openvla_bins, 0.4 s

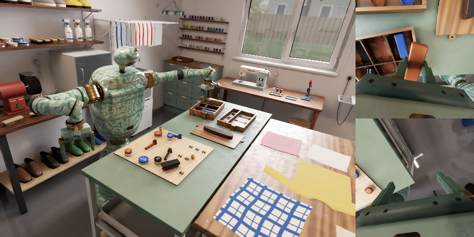R -436 147 999, -6 91 42, -77 23 -60, 110. L 222 -151 1773, -6 91 40, -75 22 -62, 35. Base. Camera 757, 7 -90 -42

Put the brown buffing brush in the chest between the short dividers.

128 128 128 128 128 128 255 173 109 197 132 73 103 60 128 128 128
